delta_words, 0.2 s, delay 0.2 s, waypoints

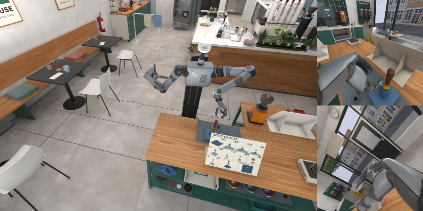R 48 800 1233, 86 -1 -51, -51 10 -86, 96, tips 17 -13 122, 29 106 123, 6 107 125, -18 107 121. L 583 1074 1066, -33 81 -48, -83 0 56, 36, tips 16 -21 124, 26 -73 125, 6 -73 124, -13 -40 67. Base. Camera 1315, 0 67 75, 100 0 0

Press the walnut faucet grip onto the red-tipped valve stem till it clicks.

done
